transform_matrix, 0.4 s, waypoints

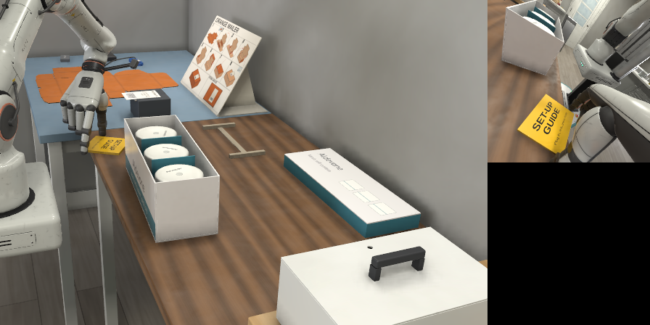R 334 439 19, -1 0 -100, -51 -86 1, 84, tips 21 -6 177, 22 138 178, 9 62 106, -14 57 93, -30 55 84. Base. Camera 116 -1153 655, 37 84 -41, 92 -38 5
matrix: 0.862 -0.506 -0.006 0.334 -0.506 -0.862 -0.004 0.439 -0.003 0.006 -1.000 0.019; gripper: 0.084; thumb: 0.021 -0.006 0.177; index: 0.022 0.138 0.178; middle: 0.009 0.062 0.106; ring: -0.014 0.057 0.093; little: -0.030 0.055 0.084
base: 0.000 0.000 0.000

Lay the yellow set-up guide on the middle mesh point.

matrix: 0.863 -0.506 -0.007 0.334 -0.506 -0.863 -0.001 0.439 -0.005 0.004 -1.000 0.020; gripper: 0.073; thumb: 0.021 0.003 0.177; index: 0.022 0.128 0.178; ring: -0.014 0.058 0.093; little: -0.030 0.055 0.085
